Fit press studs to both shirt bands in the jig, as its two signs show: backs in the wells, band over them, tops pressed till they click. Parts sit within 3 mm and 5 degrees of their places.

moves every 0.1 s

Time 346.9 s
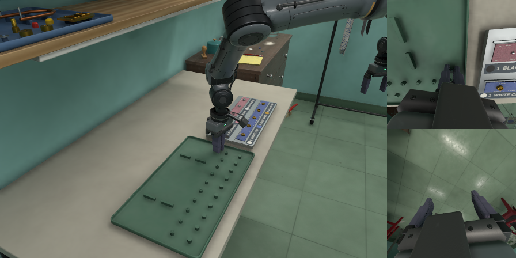C532 R713645565500600500597500524094e730599477 L525658466500600500565500576012e533535415

L500482510500497500500
L503484522500494500500
L506491535500490500500
L507498545500487500500e504510534
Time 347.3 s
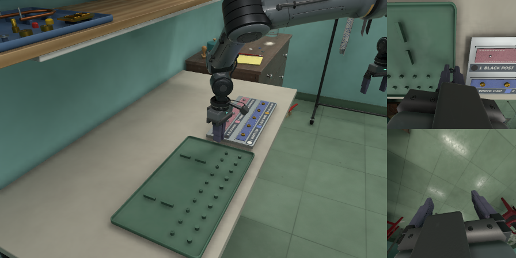C532 R713645565500600500597500524094e730599477 L526651475500600500558500581012e533535418

L507501546500487500500
L506502543500489500500
L505504532500493500500
L504504522
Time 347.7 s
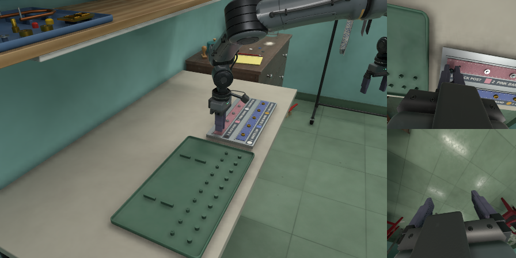C532 R713645565500600500597500524094e730599477 L528652493500600500544500590012e536540434

L502503512
L501502507
L500501503
hold
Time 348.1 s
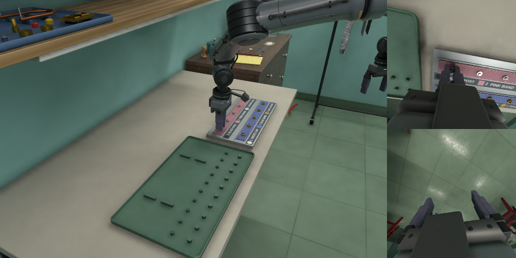C532 R713645565500600500597500524094e730599477 L529653497500600500544500590012e537542437

L500501499500499500500
hold
L500500500500500500500
hold
L501502500
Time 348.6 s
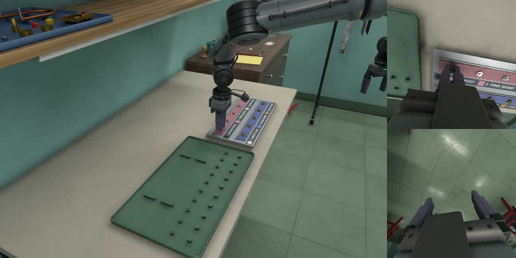C532 R713645565500600500597500524094e730599477 L529654497500600500543500590012e537542437

L502504500
L501505500
L500503500500500500510
L500501500500500500506
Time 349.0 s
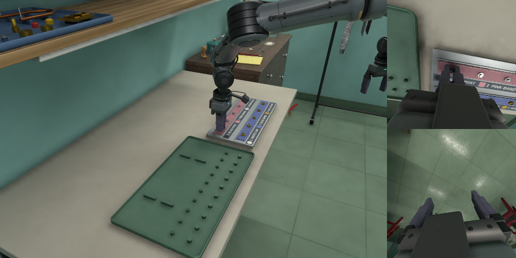C532 R713645565500600500597500524094e730599477 L529655497500600500543500590012e537543438

hold
hold
hold
L500500500
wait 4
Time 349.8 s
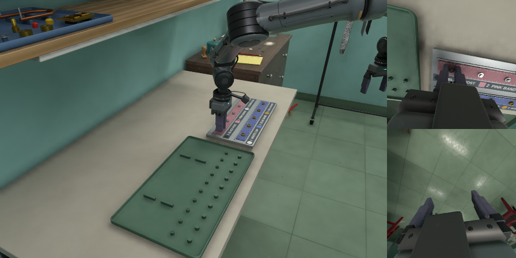C532 R713645565500600500597500524094e730599477 L529655497500600500543500590018e537543438

L500497500
L500494500
L500494500
L500496500
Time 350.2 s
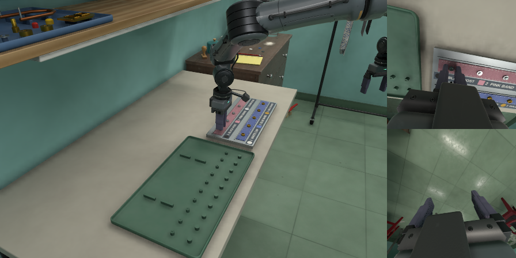C532 R713645565500600500597500524094e730599477 L530653497500600500543500590018e537542437

hold
hold
L500500500500500500482
hold
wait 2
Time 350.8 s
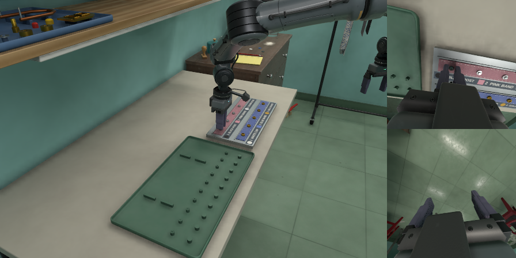C532 R713645565500600500597500524094e730599477 L530653497500600500543500590008e537542437

hold
hold
hold
L500503500
L500506500
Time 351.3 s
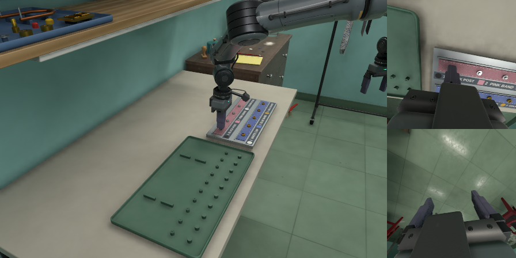C532 R713645565500600500597500524094e730599477 L529653497500600500543500590000e537542437

L501508500
L501510499
L502513499
L503516498
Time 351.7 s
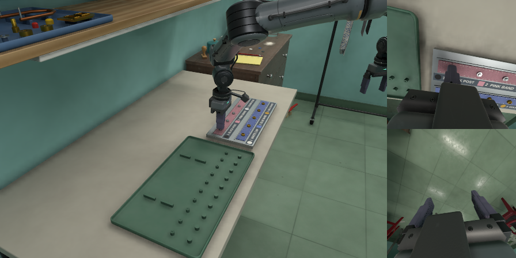C532 R712645565500600500597500524094e730599477 L529654497500600500543500590000e537542438

hold
L502516498
L502516498
hold
hold
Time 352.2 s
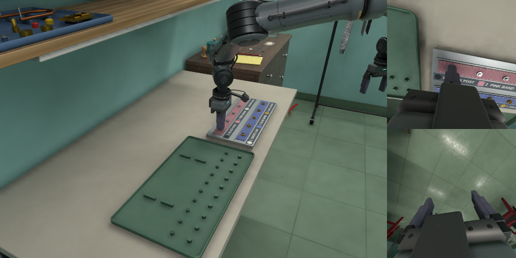C532 R712646565500600500597500524094e730599477 L529654497501600500543500590000e537542438

L502508498
L503500501
L509495512
L514491525
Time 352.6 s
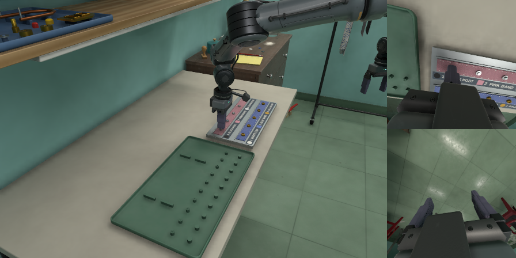C532 R713645565500600500597500524094e730599477 L531653499500600500543500590000e537543439

L518493537e511500530
L521497543
L522499545
L523500545
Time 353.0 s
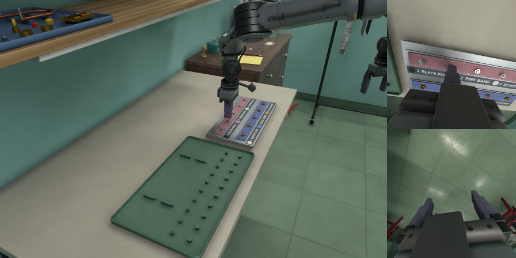C532 R713645565500600500597500524094e730600477 L539651517500600500543500590000e544545454

L523500545
L522500544
L521500543
L520500539
